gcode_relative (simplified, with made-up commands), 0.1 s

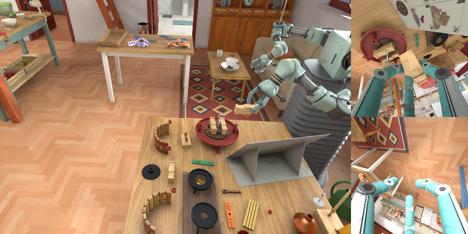R 473 -247 216, 50 -33 -80, 44 89 -9, 40, tips 0 -34 146, 20 11 147, -23 14 146. L 587 465 324, 51 19 -84, -30 95 4, 23, tips 0 31 153, 12 -7 146, -11 -7 146. Base. Camera 824 1429 940, 12 -78 -61, -98 -18 3

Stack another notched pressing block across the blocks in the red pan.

T1 G91 G1 X0.0 Y0.0 Z0.0 A0.0 B0.0 C0.0 S40.2
T2 G91 G1 X15.0 Y-16.5 Z-7.8 A0.2 B0.0 C-0.9 S8.6
